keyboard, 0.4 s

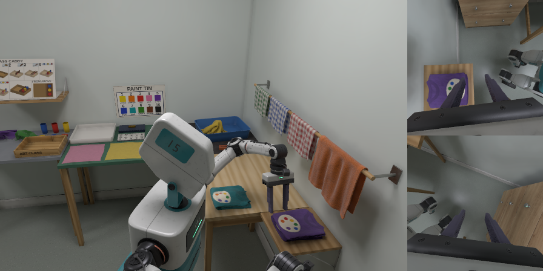R 270 884 523, 13 99 5, 39 0 -92, 60. L 347 820 964, 7 96 -25, -96 0 -28, 59. Base. Camera 1024, 1 44 90, 100 -2 0

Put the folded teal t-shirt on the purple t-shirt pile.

L> r1 s1 B 24 1 7.1
